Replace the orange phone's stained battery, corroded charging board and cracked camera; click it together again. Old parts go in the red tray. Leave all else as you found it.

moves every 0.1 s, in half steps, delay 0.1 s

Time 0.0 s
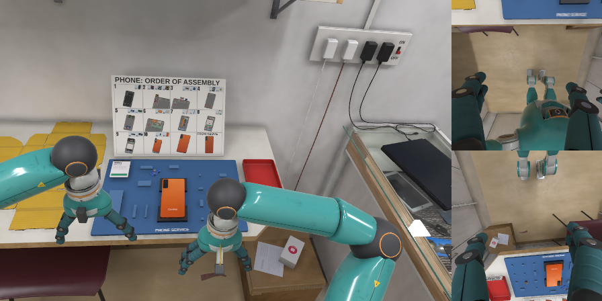C541 R515665341500600500400500497126t500425646i512574647m488574647e587623334 L448656349499600500600501505126t500575645i512426647m488426647e386622315

hold
R500494500e497510511 L500494500e500508511
R500478497e491518528 L500478497e501514527
R499462499e487514532 L501462499e503508534
R500452500503500500500e483504528 L500452500503500500500e508498531
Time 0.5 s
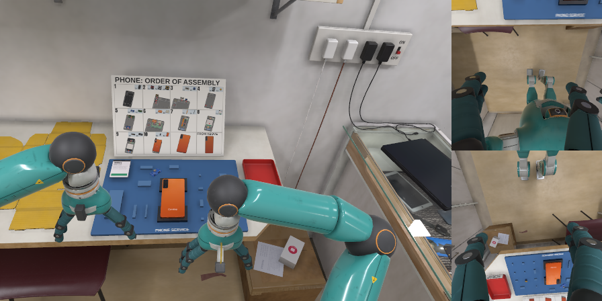C541 R515660340500600500400500496126t500425646i512574647m488574647e585625338 L448651348500600500600500505126t500575645i512426647m488426647e386624320

R501448499e483498523 L499448499e510484521
R501452499e484488516 L500452497e508468506
R500458500e487484510 L500458500e506460497
R499466501e487490510 L500466503e503462494
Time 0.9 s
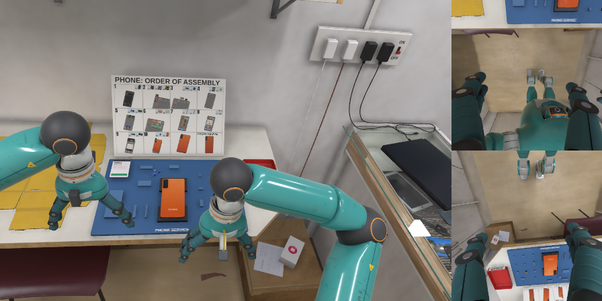C541 R515649340500600501400500496126t500425646i512574647m488574647e582623342 L448640348499600501600501505126t500575645i512426647m488426647e388618322

R497480503497500500500e490496510 L500480503497500500500e499468493
R499498504e497508508 L500498503
Re496512507 L500504503
hold
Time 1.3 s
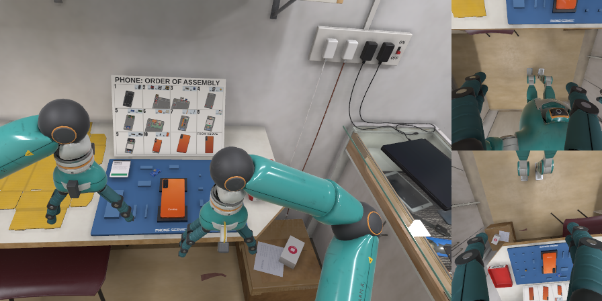C541 R515648341500600500400500496126t500425646i512574647m488574647e580624344 L448638349499600499600501505126t500575645i512426647m488426647e387613321

hold
hold
B501501500
B506504502
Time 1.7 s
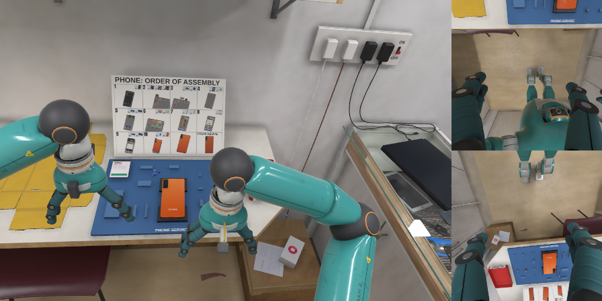C541 R515647341500600500400500496126t500425646i512574647m488574647e580624344 L447638349499600500600501505126t500575645i512426647m488426647e388614321

B515510506
B525517510
B534523512
B541528515
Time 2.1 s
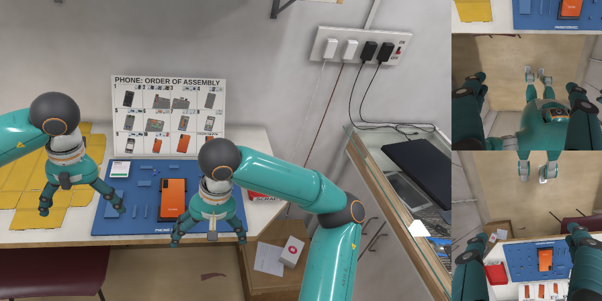C541 R507647348500600500400500494126t500425646i512574647m488574647e574624351 L440637355499600500600501507126t500575645i512426647m488426647e382613325

B545532517
B548534518
B550535518
R500500500 B550535519
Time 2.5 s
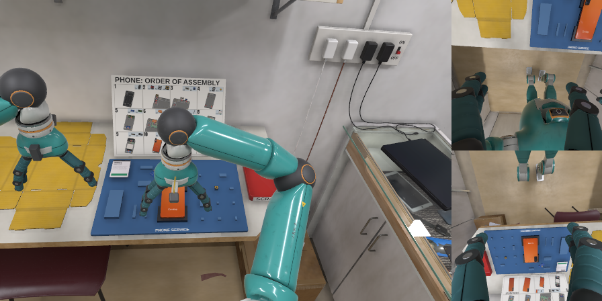C541 R483647372500600500401500488126t500425646i512574647m488574647e548624380 L416638374499600500599501513126t500575645i512426647m488426647e358613342

B547533518
B543530516
B537525514
B530520511
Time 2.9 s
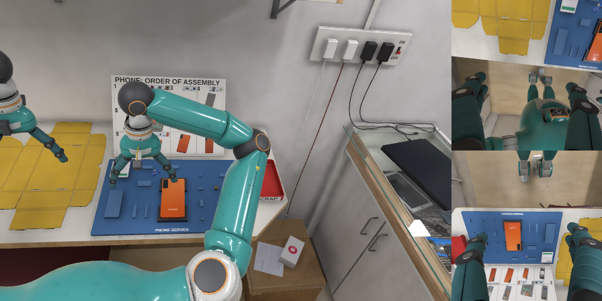C541 R462647390501600500401501483126t500425646i512574647m488574647e527624401 L395638389500600500598500518126t500575645i512426647m488426647e339614353

B521515508
B512509505
hold
hold
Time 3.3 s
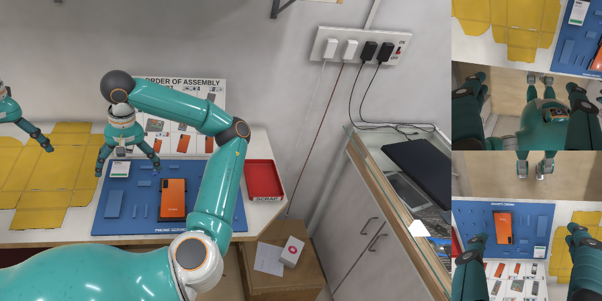C541 R455647395501600500402501482126t500425646i512574647m488574647e520624408 L388638393500600499598500519126t500575645i512426647m488426647e333614357

hold
hold
hold
hold
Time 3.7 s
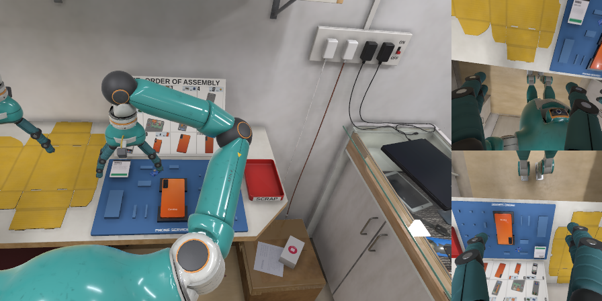C541 R456647395500600500402500482126t500425646i512574647m488574647e521624407 L388638393500600500598501519126t500575645i512426647m488426647e333613357

hold
hold
hold
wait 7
R507516510t500502500i500498500m500498500e518500496 L513512507504506499500e501496499
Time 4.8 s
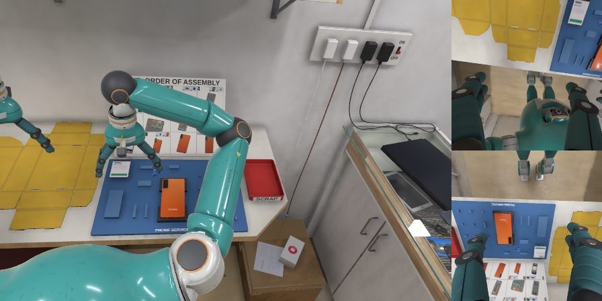C541 R456647395500600500402500482126t500425646i512574647m488574647e520624408 L388638393499600500598501519126t500575645i512426647m488426647e333613357

R515536521500502500500t500511500i500489500m500489500e538502490 L525524517507514499500e504492499
R525556531t500512500i500488500m500488500e555500485 L538536524513520499500e507488499
R531570540500504500500t500510499i500489499m500489499e564502479 L548544528516524499500e507496507
R534578545t500507499i500490499m500490499e559518483 L549548530517528497500e510508518
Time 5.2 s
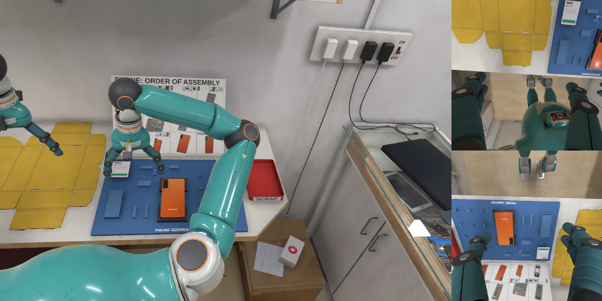C541 R459655399501600500402501483112t500435646i512564647m488564647e528624406 L393643396501600505599499510126t500575645i512426647m488426647e334612357

R537584548499504501500t500506500i500489500m500489500 L549550533516528496500
R538586550499504501500t500506500i500488500m500488500 L549550533516528496500
R538586550500504500500t500506500i500487497m500487497 L549548533518528496500
R537584548501504501500t500508500i500489494m500489494 L551548531518528496500
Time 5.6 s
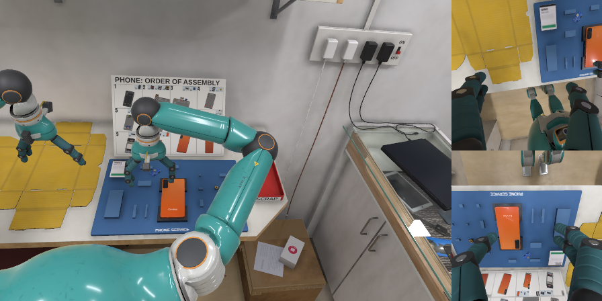C541 R468675411500600499401500486088t500444646i512549646m488549646e542634403 L406655404506598518599497486126t500575645i512426647m488426647e337617364

R537582548501506501500t500508500i500494496m500494496 L549550530517528497500
R534578545t500509499i500498497m500498497 L549550533516526496500
R530568541500504500500t500509495e520526492 L549550533517528494500
R525548534t500499500i500498499m500498499e517516492 L549550533518528496500
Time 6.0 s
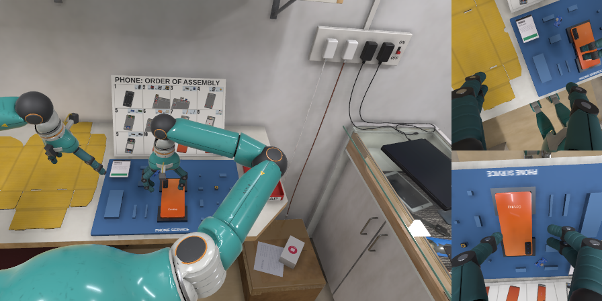C541 R475691420500600499401499489071t500452645i512540642m488540642e547641401 L416664411512596527595497467126t500575645i512426647m488426647e340621369

R521530527t500503501i500496499m500496499e513508493 L549550533517526497500
R511514514t500503498i500499500m500499500 L549550533517528497500
R504504504t500508497i500498500m500498500 L549550533517528497500
Rt500509497i500496500m500496500 L549548533517528494500
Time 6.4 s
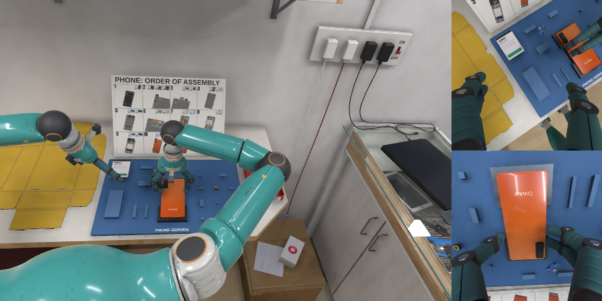C541 R480699426500600498400499490063t500457644i512537640m488537640e549643399 L428676418521591535585500448126t500575645i512426647m488426647e344629375

Rt500500497i500502500m500502500 L548550531517528494500
Rt500497498 L547550533517526497500
L548550531517526497500
L547548527514522497500
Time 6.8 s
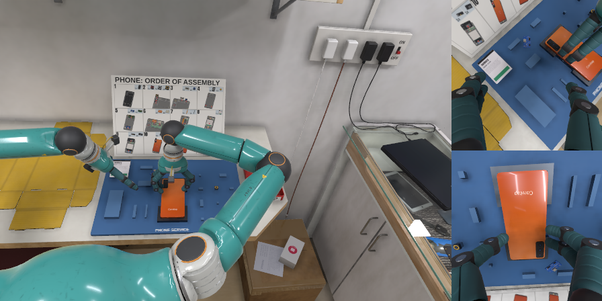C541 R480699426500600499400500490061t500461640i512538641m488538641e550643399 L440688426533585541571507429126t500575645i512426647m488426647e350641381

L542546520508514497500
L540544511504508499500
L535544507
L527538504
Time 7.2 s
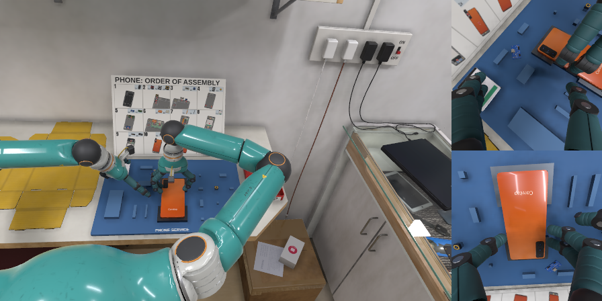C541 R480699426500600499400500490063t500460640i512539640m488539640e550643399 L450698430538582542563510423126t500575645i512426647m488426647e356648385

L516532501
L507518501
hold
hold
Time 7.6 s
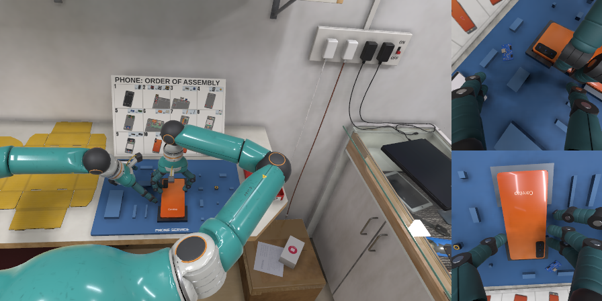C541 R480699426500600499400499490063t500460640i512539640m488539640e550643399 L453704431538582542563510423126t500575645i512426647m488426647e359651386

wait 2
R500510500 L501500499
R500520500 L506500497501500499500
R501520499 L508502497
R501514499 L507502499
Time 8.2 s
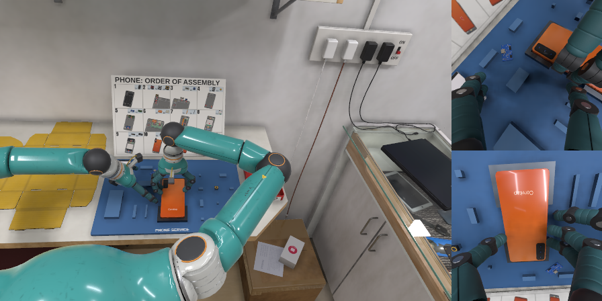C541 R480702426500600499400500490063t500460640i512539640m488539640e550645399 L454704430539582543563510423126t500575645i512426647m488426647e359651386

R500510500501500499500 L506502500
R500510500 L507500501
R500510500 L507500501
R500510500 L507500501
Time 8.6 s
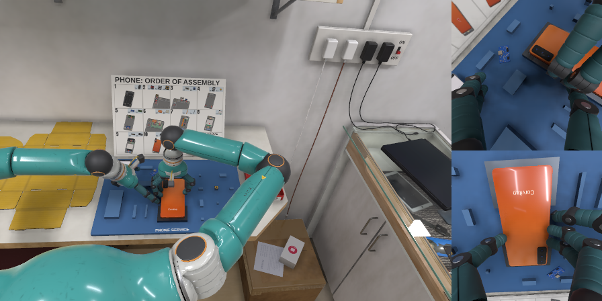C541 R480703426500600500400500490063t500459639i512539640m488539640e550645399 L455704430539582543563510423126t500575645i512426647m488426647e360651387

R500510500 L507502501
Rt500502498i500496495m500496495 L508502503
R501512499t500506493i500495493m500495493 L508502503
R501514499
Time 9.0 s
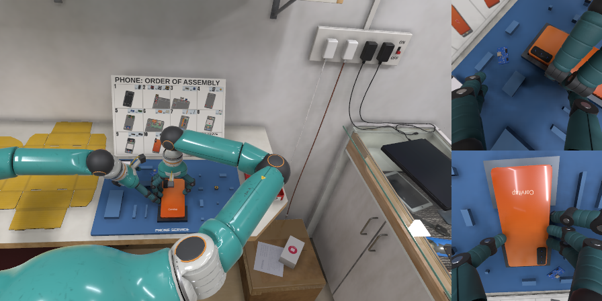C541 R480704426500600500400500490062t500459638i512538638m488538638e550646400 L456704430539582542563510423126t500574646i512426647m488426647e361651387

R500514500t500506496i500498500m500498500
R503512500t500506504i500495502m500495502 L507500501
Lt500502499
R501514499499500501500t500508503i500494500m500494500
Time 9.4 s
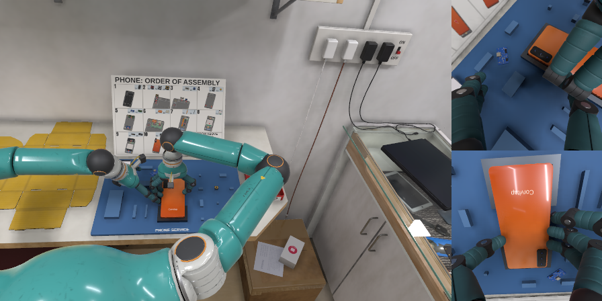C541 R480705426500600500400500490061t500460634i512538636m488538636e550646400 L456704430539582542562510423126t500574646i512426647m488426647e361651387

R500516500t500508501i500492499m500492499
Rt500509501
Rt500510500i500492499m500492499 Lt500503499
Ri500491498m500491498
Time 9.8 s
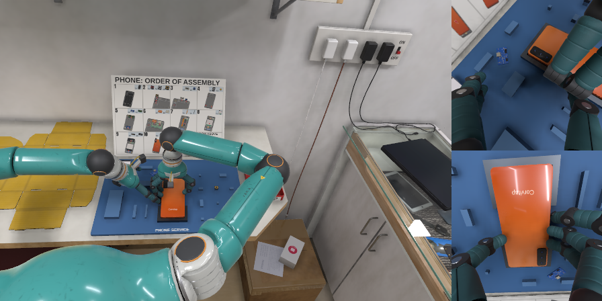C541 R480704426501600500400501490061t500460637i512538637m488538637e549646400 L456704430539582542562510423126t500574646i512426647m488426647e361651387

Rt500512498i500490497m500490497
R501512499 Lt500504499
R503508500t500513498i500489497m500489497
R503504500t500514497 L508502503
R503500500t500515497i500488497m500488497 L510504501
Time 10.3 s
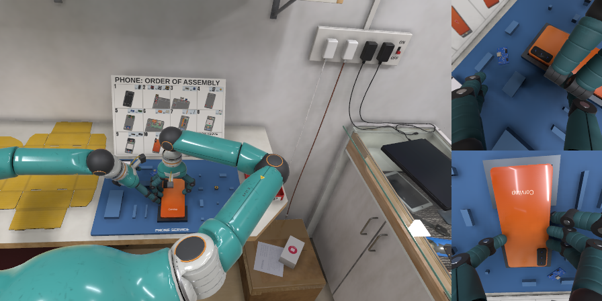C541 R480704426502600500400502490061t500460637i512538637m488538637e549646400 L455704431539582542562510423126t500575646i512426647m488426647e361651387

R501496499t500516497 L510506501t500503498
R501494499 L511510503
R500492500t500517496i500486496m500486496 L513510501
R500490500 L513512501
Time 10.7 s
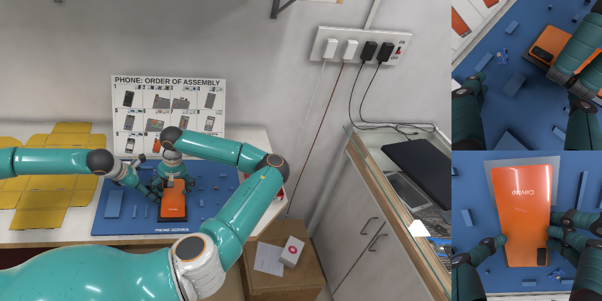C541 R480704426501600500400501490060t500461638i512538637m488538637e549646400 L456705431540582542562510422126t500576645i512426647m488426647e361652387

R503488500t500519495 L513510501
R504492501 L513510501501494501500
R503492503t500521493i500485496m500485496
R501490501 Lt500501499
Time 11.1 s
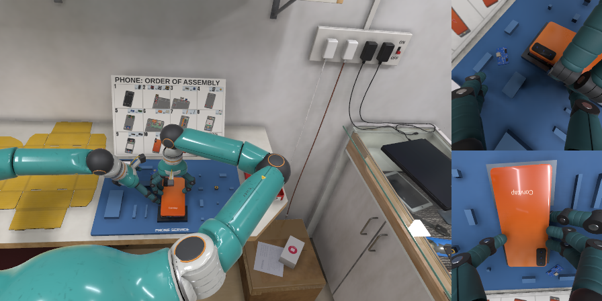C541 R480702425500600500400500490060t500460638i512537636m488537636e550645399 L456705431540582541562509422126t500576645i512426647m488426647e361652387

R501486501t500523493i500484496m500484496 L510506499
R503484500 L503502497
R503482500t500524492m500483496 L496498496t500501500
R501484501t500525491i500483495m500483495 L490494496
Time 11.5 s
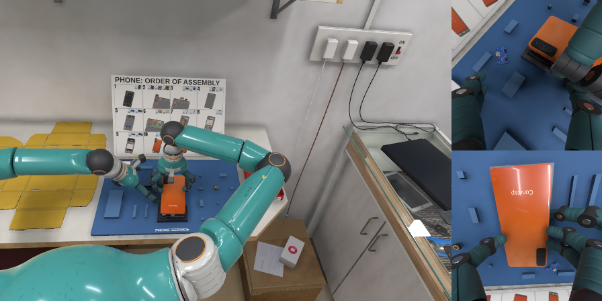C541 R480698425500600499400499490060t500460638i512537636m488537636e550643399 L456705431540582541562509422126t500575645i512426647m488426647e360652387

R500488500 L486492497
R500492500 L489494497t500499501
L496496499
hold
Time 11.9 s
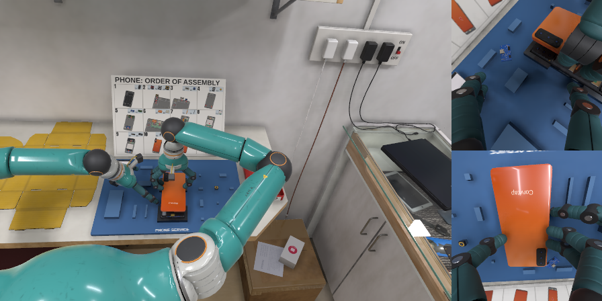C541 R480696425500600500400500490060t500460638i512537636m488537636e550642399 L453704430539582543563510423126t500576645i512426647m488426647e359651386

hold
hold
L484490499
L467476498
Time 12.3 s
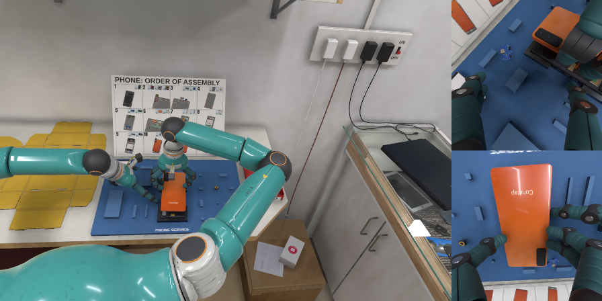C541 R480696426500600499400500490060t500460638i512537636m488537636e550642399 L452702430538582543564510424126t500576646i512426647m488426647e357650385

L451462498e455470477
L438456497e444464469
L425454501504502496500
R496502499 L417456507510504490500
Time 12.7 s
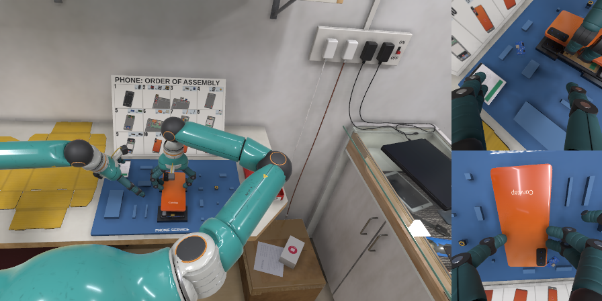C541 R480696425500600499400499490060t500460638i512537636m488537636e550642399 L439693430540581544563510423126t500576646i512426647m488426647e345644379

R480500497 L409460511514506486500
R462500493 L407466514516508484500
R441502489 L408468515516510484500
R424502483 L409468517518508484500
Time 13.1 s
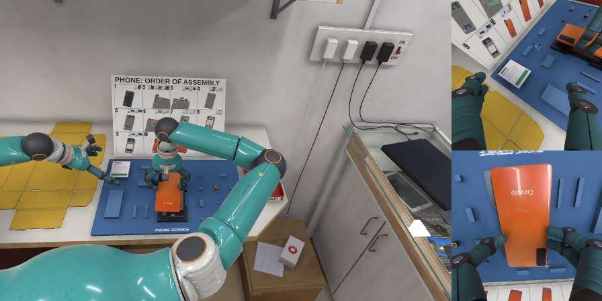C541 R472696424500600499400500490060t500460638i512537636m488537636e544643403 L419685433551570550560512421126t500575646i512426647m488426647e327645362

R411500481e424500537 L409468517518508484500
R405502481t500526490e418498534 L411468515517508483500
R404502480 L417468515516506484500
R407502480 L428474513514506489500
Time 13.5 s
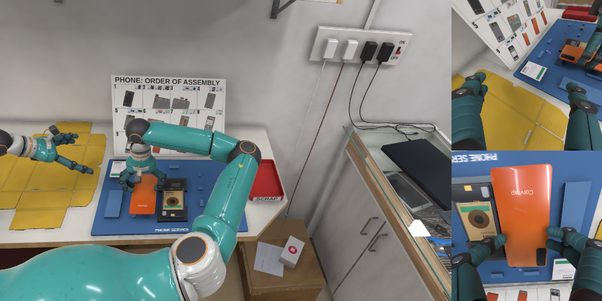C541 R452696420500600500400500490060t500460638i512537636m488537636e525644411 L400677436562556555558515420126t500575646i512426647m488426647e316645347

R415502483 L448482510511506492500
R427506486 L465488507509504494500
R448512490 L483494503
R466516491
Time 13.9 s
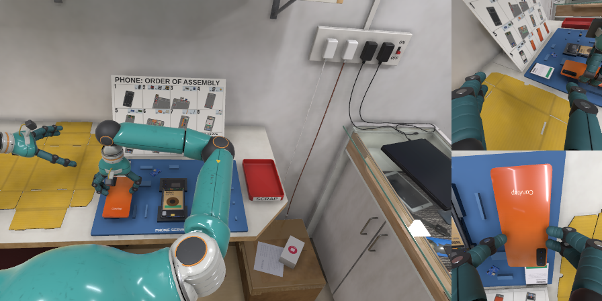C541 R436698417500600500400500490060t500460638i512537636m488537636e510645414 L391674438566550556556518419126t500575646i512426647m488426647e314647341

R484512496
hold
L500500500
hold
hold
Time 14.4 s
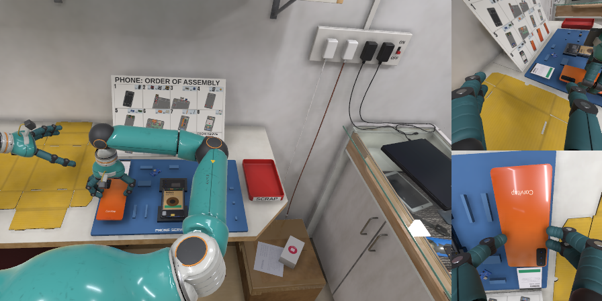C541 R434699416500600500400500490060t500460638i512537636m488537636e508646414 L392674438566550556556518419126t500575646i512426647m488426647e314647341

R499512499500500497500
R499524499501500493500
R499524499501500493500
R499518499
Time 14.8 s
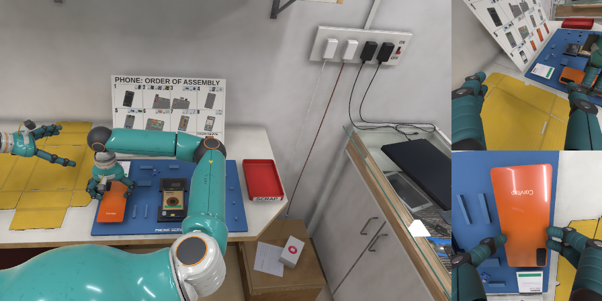C541 R434703416504600500401504490060t500460638i512537636m488537636e506648414 L391674438566550556556518419126t500575646i512426647m488426647e314647341

R500512500
R500508500t500520493i500486497m500487497
R500500500t500507498i500495499m500495499
R500494497t500499501i500501501m500501501
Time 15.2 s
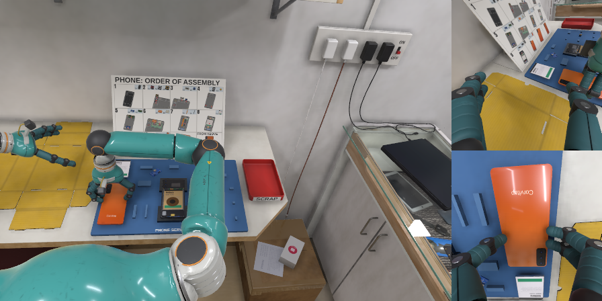C541 R433705416504600500401504490060t500460638i512537637m488537636e506649414 L392674438566550556556518419126t500575646i512426647m488426647e314647341

Rt500498503i500502503m500502503
R500496500t500498505i500504505m500504505
R500490503t500497505i500505508m500505508
R500484500t500501499i500499499m500499499
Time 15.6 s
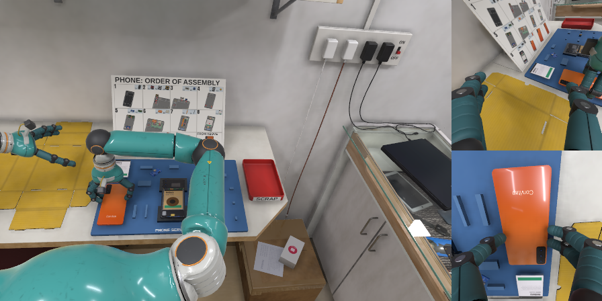C541 R434703416504600500401504490068t500457643i512542642m488542642e506648414 L392674438566550556556518419126t500575646i512426647m488426647e314647341

R500480500t500504495i500496497m500496497
R500476500e499478499
R500474500
R500476500
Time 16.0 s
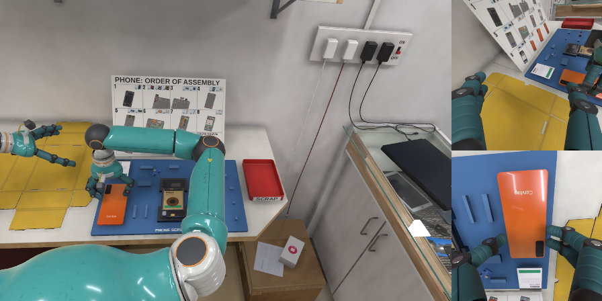C541 R433699416504600501401504490060t500461639i512538639m488538639e506645414 L392674438566550556556518419126t500575646i512426647m488426647e314647341

R500486500499500499500
hold
R500500500
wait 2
R518500504t500502499
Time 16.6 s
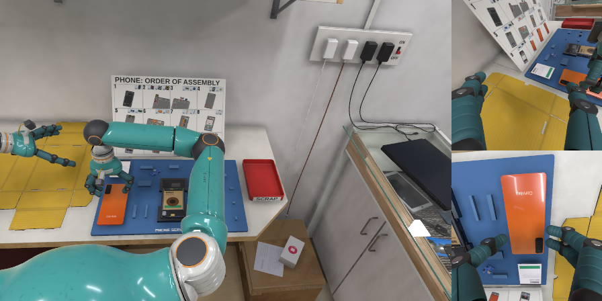C541 R433696416504600500401504490060t500461638i512538639m488538639e505643414 L392674438566550556556518419126t500575646i512426647m488426647e314647341

R540502509501500501500t500504500i500497500m500497500
R562502514t500501498i500499499m500499499 L501500501
R578502519500500503500t500502500i500498500m500498500
R588502520t500505499i500496499m500496499
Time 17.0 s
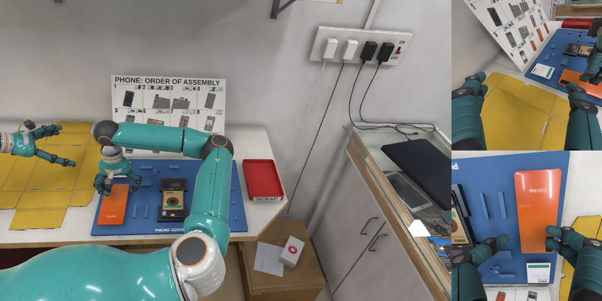C541 R441696418504600501401504490055t500464637i512536639m488536639e514644413 L392674438566550556556518419126t500575646i512426647m488426647e314647341

R593502520499500501500t500507499i500494499m500494499 L503502500
R595502521499500501500 L518508496e503492506
R595504521499500501500t500495500i500504500m500504500 L540514492
R588504520500500503500t500497500i500503500m500503500e578492462 L562522489
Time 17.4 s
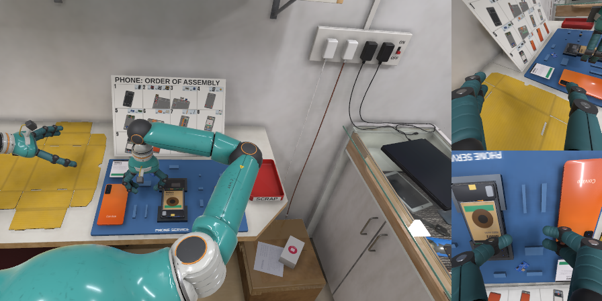C541 R462697422501600500400501490045t500470636i512531638m488531638e534644408 L393675438566550556556518419126t500575646i512426647m488426647e314647342

R573504517t500494499i500504498m500504498e564490465 L581532488
R555508513 L592536485
R537512509 L596536483
R518510504 L598538482499500499500
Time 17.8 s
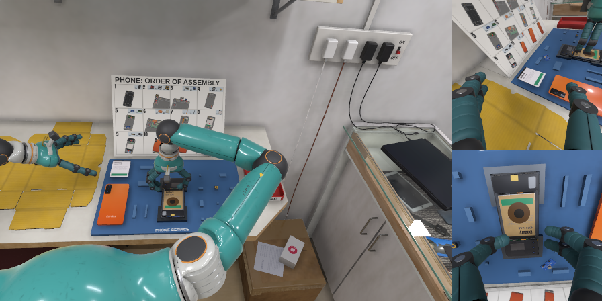C541 R478698426500600500400500490054t500464635i512535636m488535636e548643400 L410681435566550556556518419126t500575646i512426647m488426647e318647350

L596540483
L596540486
L595540488
L588538492
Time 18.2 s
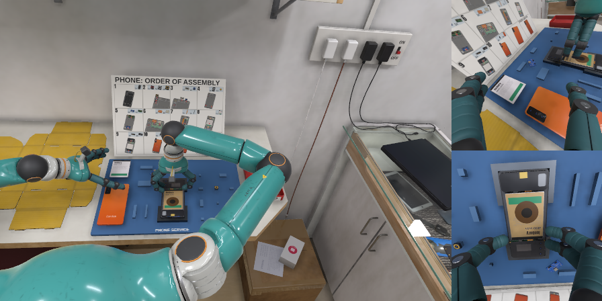C541 R480699426500600500400500490056t500463635i512536636m488536636e550643399 L434691431566550556556517419126t500575646i512426647m488426647e330663366

L576538497
L559532500
L541522502e534524520
L520512500e517508509
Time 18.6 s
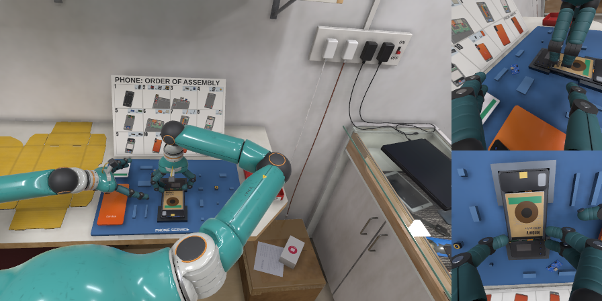C541 R480699426500600500400500490056t500463635i512536636m488536636e550643399 L449698430566550556556517419126t500575646i512426647m488426647e341672373

hold
hold
hold
hold
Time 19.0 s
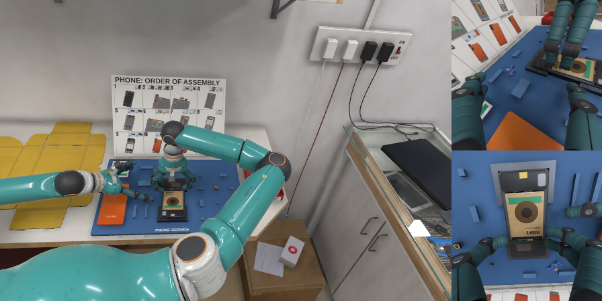C541 R480699426500600500400500490056t500463635i512536636m488536636e550643399 L451699430566550556556517419126t500575646i512426647m488426647e342673373

L507508501
L514516503
L517516503
R500502500 L516510501
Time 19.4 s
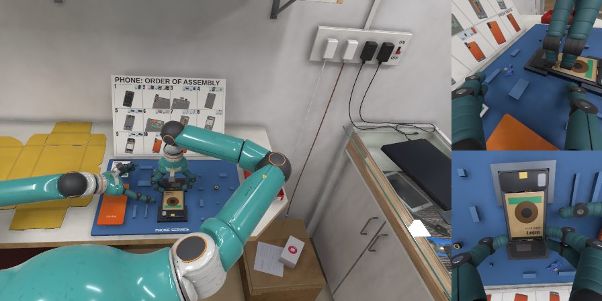C541 R480699426500600500400500490056t500463635i512536636m488536636e550643399 L453702430566550556556517419126t500575646i512426647m488426647e343674374

R500512500 L514506500
R501524499499500501500 L513504501
R501526499 L510504501
R501524499 L508504500
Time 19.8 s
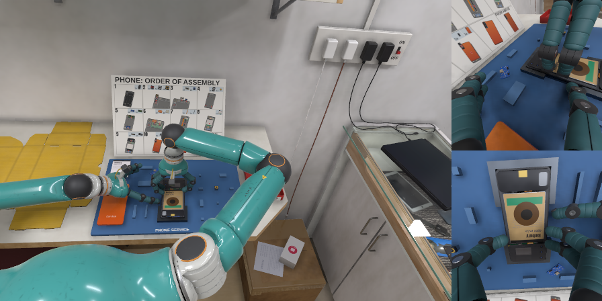C541 R480703426500600499400499490056t500463635i512536636m488536636e550645399 L456703431566550556556517419126t500575646i512426647m488426647e346677375

R499518499 L508504500
R500512500 L506504500
R500512500 L508506500
R500514500 L508508500
